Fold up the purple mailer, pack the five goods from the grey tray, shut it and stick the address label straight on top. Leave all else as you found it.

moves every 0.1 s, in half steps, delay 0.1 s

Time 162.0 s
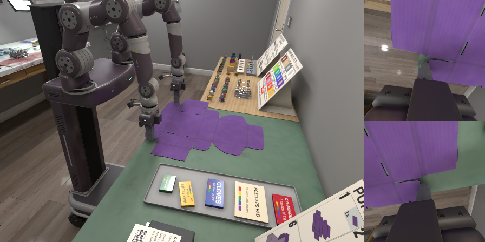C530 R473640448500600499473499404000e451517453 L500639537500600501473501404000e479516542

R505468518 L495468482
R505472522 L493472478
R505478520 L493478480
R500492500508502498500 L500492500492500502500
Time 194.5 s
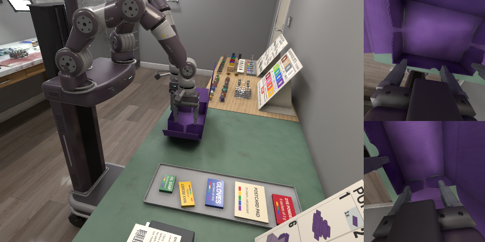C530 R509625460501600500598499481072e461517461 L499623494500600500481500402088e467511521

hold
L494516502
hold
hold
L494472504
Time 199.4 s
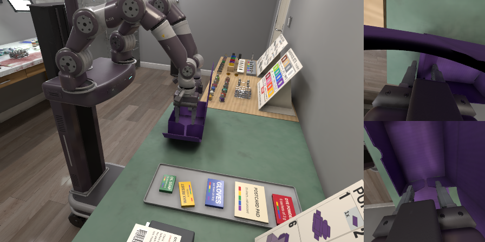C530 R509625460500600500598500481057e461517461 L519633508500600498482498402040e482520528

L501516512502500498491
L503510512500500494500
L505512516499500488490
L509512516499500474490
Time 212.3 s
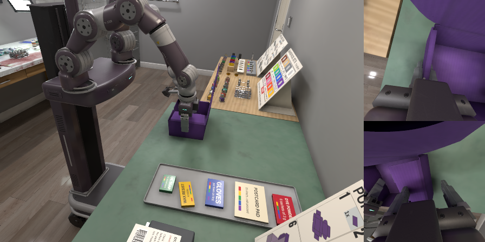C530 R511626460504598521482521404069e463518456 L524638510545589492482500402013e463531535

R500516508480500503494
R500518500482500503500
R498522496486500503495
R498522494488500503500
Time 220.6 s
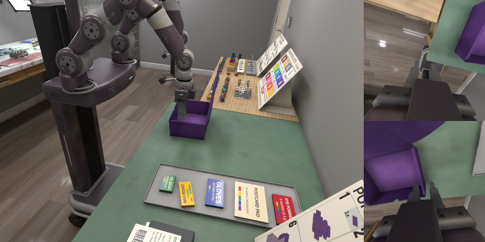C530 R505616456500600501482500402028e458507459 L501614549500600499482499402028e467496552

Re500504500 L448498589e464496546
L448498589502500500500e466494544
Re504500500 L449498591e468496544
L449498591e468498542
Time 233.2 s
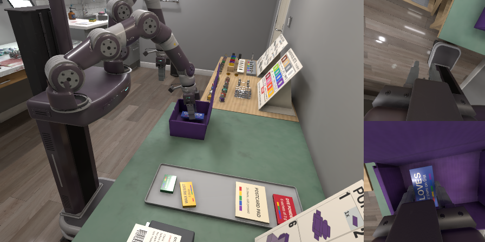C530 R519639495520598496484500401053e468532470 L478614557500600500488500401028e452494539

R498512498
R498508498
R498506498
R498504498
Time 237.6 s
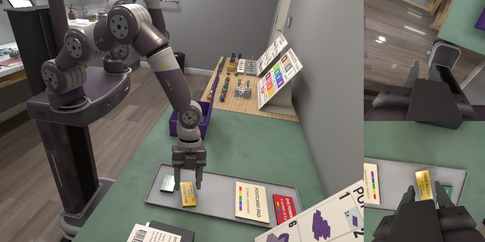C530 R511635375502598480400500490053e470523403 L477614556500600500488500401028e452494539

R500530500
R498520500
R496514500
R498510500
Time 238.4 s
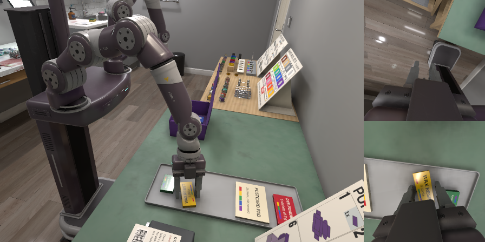C530 R511641375502598480401500490053e472528402 L477614556500600500488500401028e452494539

R500500500500500500460
R500500500500500500461
hold
hold
hold
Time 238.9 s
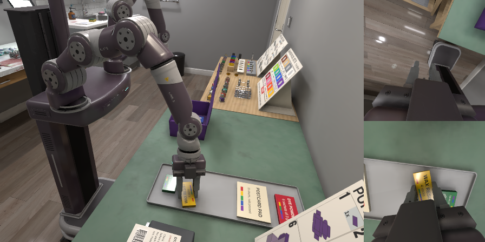C530 R511641375502598480401500490039e472528402 L477614556500600500488500401028e452494539

R498488500
R498472502498498498500
R499442510498488498500
R495420524500478500500
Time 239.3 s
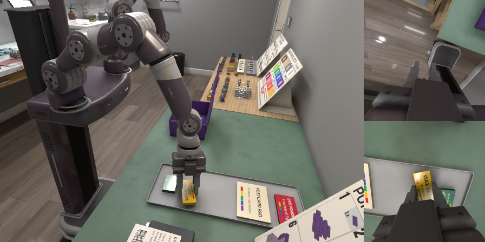C530 R511635376504598479401501486039e470523404 L478614556500600500488500401028e452494539

R492422546500464502500
R490438569500452502500
R488458585502448502500
R487474593502448502500
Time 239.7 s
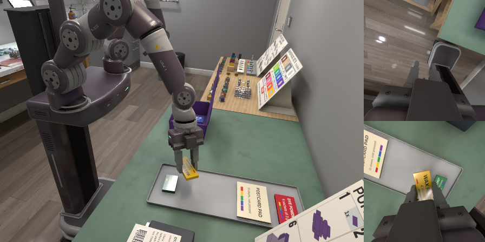C530 R510622387509598480409500459039e464512410 L477614556500600500488500401028e452494539

R487482597500448502500
R487486599500448502500
R491488601502448502500
R497490600502446500500
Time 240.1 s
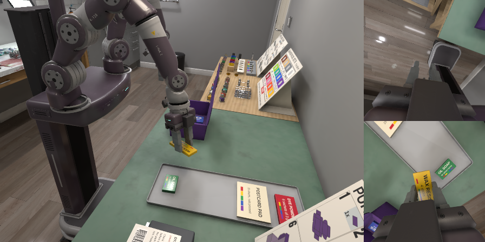C530 R507618408515598484432499427039e459506421 L477614557500600500488500401028e452494539

R501492600502446500500
R505496600502448500500
R511498600502448500500
R513500601502450502500
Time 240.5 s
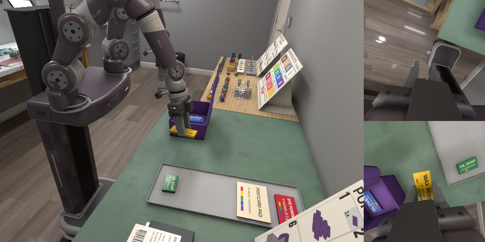C530 R508617430520598492465499406039e457503431 L477614557500600500488500401028e452494539

R515502599502468502500
R517504597
R517506597
R517508597
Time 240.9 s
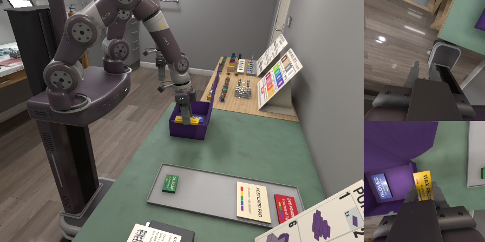C530 R512618452520598495484499401039e458506441 L477614557500600500488500401028e452494539

R517508595
R515508589
R509506556
hold
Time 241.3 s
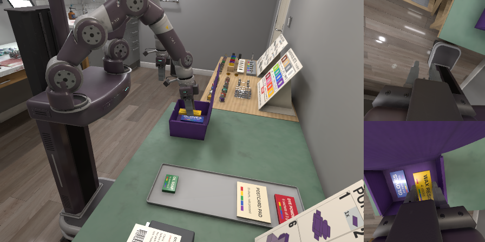C530 R516620471520598495484499401039e461512453 L477614557500600500488500401028e452494539

R498498500
hold
hold
hold
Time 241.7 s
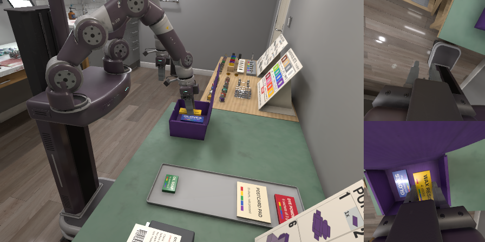C530 R516620472520598496484500401039e461512454 L477614556500600500488500401028e452494539

R498530498
R496564496
R496578496
R498572498
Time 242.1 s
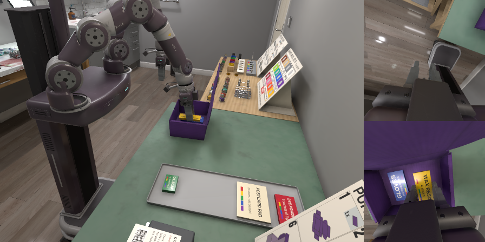C530 R515629472520598496484499401039e464517455 L477614557500600500488500401028e452494539

R496552498
R496532498
R496518498
R498512500
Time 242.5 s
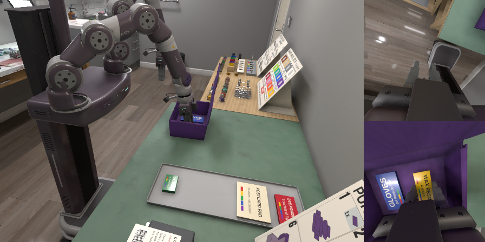C530 R515640472520598496484499401039e469525457 L477614557500600500488500401028e452494539

R500508500
R500506498
hold
R496502498500500498514
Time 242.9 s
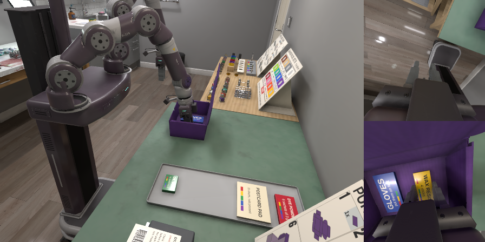C530 R515642472520598496484500401039e470526458 L477614557500600500488500401028e452494539

R498502498500500498510
hold
hold
hold
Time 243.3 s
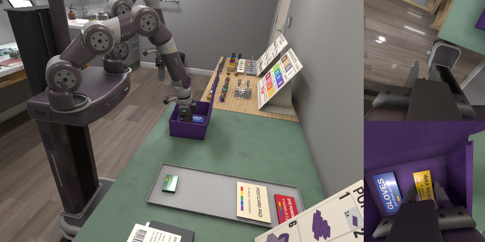C530 R515642472521598496484500401049e470526458 L477614557500600500488500401028e452494539

hold
R498482498
R498458498
R498436498
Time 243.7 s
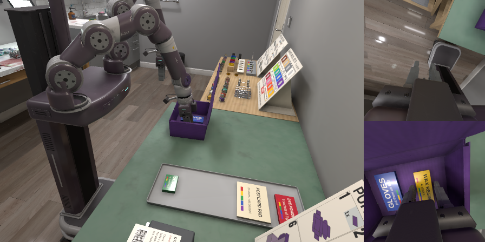C530 R515639472521598496484500401049e469525457 L478614557500600500488500401028e452494539

R496426496
R495424486
R493428472
R490444452
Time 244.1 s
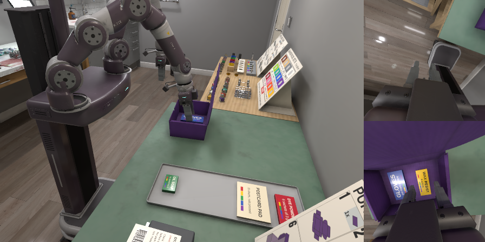C530 R515623470521598497484500401049e463515454 L477614557500600500488500401028e452494539

R487462435
R484480425500508502500
R482494421500520502511
R480500421498534500500
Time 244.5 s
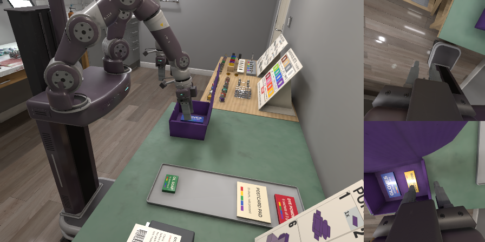C530 R512617455520598496479501402049e458507445 L477614557500600500488500401028e452494539

R480502419498546500500
R480502417500552500500
R480502417500554500500
R478504417498554500500
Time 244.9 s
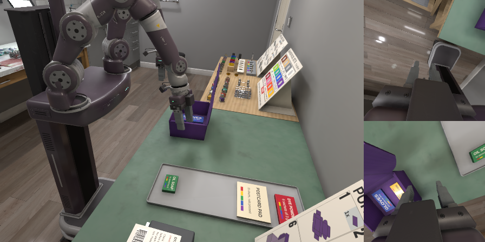C530 R508617438518598490447501415060e457505438 L477614557500600500488500401028e452494539

R478504419498554500500
R478504419500554500500
R478502419500552500500
R478502419498552500500
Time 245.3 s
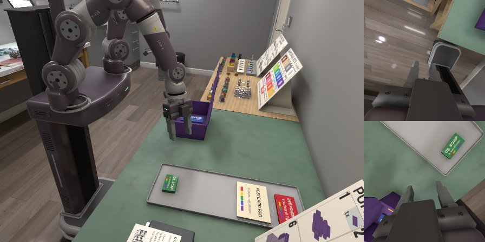C530 R504618420512598484418501443060e457505430 L477614557500600500488500401028e452494539

R478504419498554500500
R478508421498554500500
R478512421498552500500
R478520425498552500500
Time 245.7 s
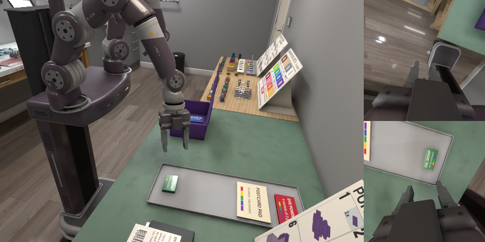C530 R499620403504598480402500480060e457506422 L477614557500600500488500401028e452494539

R478528429500552500500
R481538433500540500500
R483544443498526500500
R490530466
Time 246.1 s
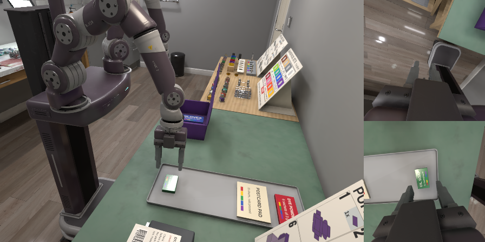C530 R495627388497598480401499513060e461512412 L477614556500600500488500401028e452494539

R495510490498504498500
hold
hold
R508518500500498500494
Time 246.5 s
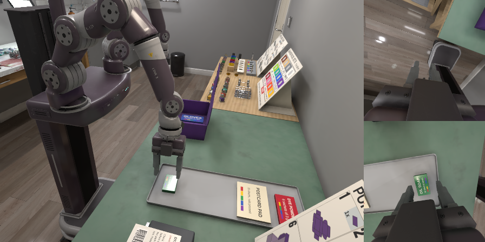C530 R495630385497598480401500517060e462514409 L477614557500600500488500401028e452494539

R516538501
R510540501
R502530500
R498520500
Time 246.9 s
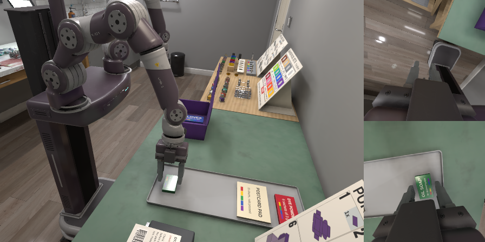C530 R497637386496598480401500516054e466520409 L478614556500600500488500401028e452494539

R498514500
R498512500
R498510500
hold
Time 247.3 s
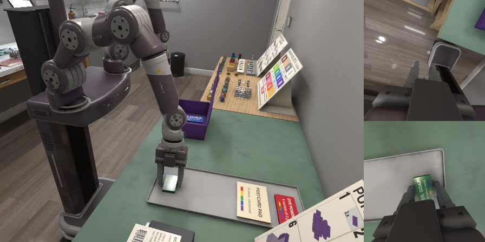C530 R497641386497598480401500516054e468523408 L477614556500600500488500401028e452494539

hold
R500500500500500500460
R500500500500500500460
R500500500500500500460
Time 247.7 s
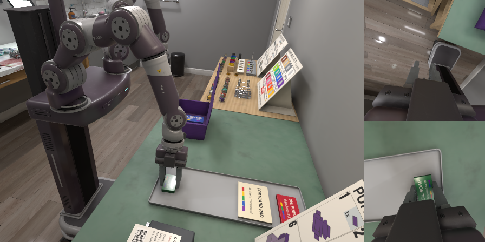C530 R497641386496598480401500516041e468523408 L477614557500600500488500401028e452494539

hold
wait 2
R498488498e502488500 Le498500500
R500472500500498498500
R501444510500488500500
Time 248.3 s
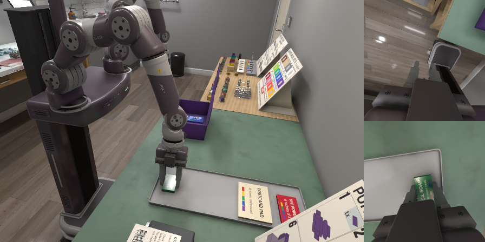C530 R497640386497598480401500516041e468522408 L477614556500600500488500401028e452494539

R503420524500478500500
R509424550500462500500
R514442571500450502500
R518462587500444502500
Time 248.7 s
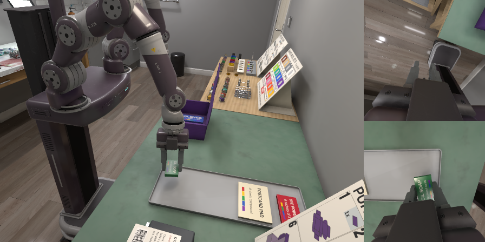C530 R498626391501598479400501498041e462511414 L477614556500600500488500401028e452494539

R521480595500442502500
R521488597502444500500
R521488599502444500500
R517488599502442500500
